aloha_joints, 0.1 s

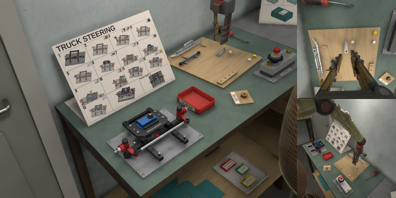R joints 12 40 31 69 0 40 -114, 689 -141 980, 0 0 -100, -98 -20 0, 30. Torso joints 415. Base. Camera -200 773 1621, 68 -40 -61, -55 -83 -7
[0.213, 0.697, 0.544, 1.198, 0.001, 0.701, -1.981, 0.23, 0.415, 0.000, 0.000, 0.000]

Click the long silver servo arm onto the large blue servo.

[0.210, 0.697, 0.545, 1.199, 0.001, 0.699, -1.979, 0.23, 0.415, 0.000, 0.000, 0.000]
